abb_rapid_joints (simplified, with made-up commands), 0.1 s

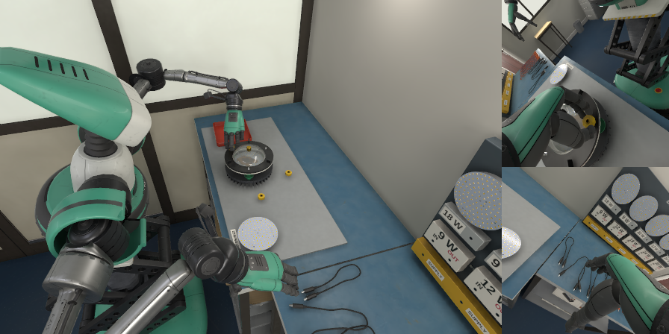R joints 112 110 -71 132 -88 79 -157, 387 -392 1018, 0 0 -100, 100 0 0, 96, tips 15 -12 123, 21 106 124, 4 106 125, -13 107 122, -28 104 102. L joints 127 66 -116 100 135 -78 -81, 457 237 906, -1 1 -100, 30 95 1, 18, tips 16 -31 123, 24 -63 126, 7 -66 126, -10 -40 64, -21 -39 57. Torso joints 169. Base. Camera 296 -664 1605, 19 72 -67, 96 -27 -1
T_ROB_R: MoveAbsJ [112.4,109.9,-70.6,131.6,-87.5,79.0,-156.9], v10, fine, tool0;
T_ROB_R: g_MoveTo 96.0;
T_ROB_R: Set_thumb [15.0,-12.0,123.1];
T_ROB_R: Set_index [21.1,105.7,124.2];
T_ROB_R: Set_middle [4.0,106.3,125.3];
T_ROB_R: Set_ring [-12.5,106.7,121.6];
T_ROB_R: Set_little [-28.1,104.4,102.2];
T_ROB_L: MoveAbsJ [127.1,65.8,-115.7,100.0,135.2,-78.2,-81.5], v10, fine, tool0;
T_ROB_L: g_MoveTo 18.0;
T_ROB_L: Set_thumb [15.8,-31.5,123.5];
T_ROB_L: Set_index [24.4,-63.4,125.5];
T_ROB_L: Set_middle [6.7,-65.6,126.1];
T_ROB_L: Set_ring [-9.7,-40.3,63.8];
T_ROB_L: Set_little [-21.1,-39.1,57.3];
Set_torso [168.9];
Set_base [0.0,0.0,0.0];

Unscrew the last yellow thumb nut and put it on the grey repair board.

T_ROB_R: MoveAbsJ [112.3,109.7,-70.8,131.6,-87.7,79.0,-156.7], v20, fine, tool0;
T_ROB_R: Set_thumb [14.9,-12.0,123.1];
T_ROB_L: MoveAbsJ [130.3,77.1,-116.6,112.4,123.1,-63.1,-50.9], v500, fine, tool0;
T_ROB_L: g_MoveTo 3.0;
T_ROB_L: Set_thumb [16.5,-41.1,120.9];
T_ROB_L: Set_index [23.2,-56.4,123.9];
T_ROB_L: Set_middle [6.3,-55.6,122.8];
T_ROB_L: Set_ring [-9.7,-40.3,60.9];
T_ROB_L: Set_little [-20.4,-40.0,55.0];
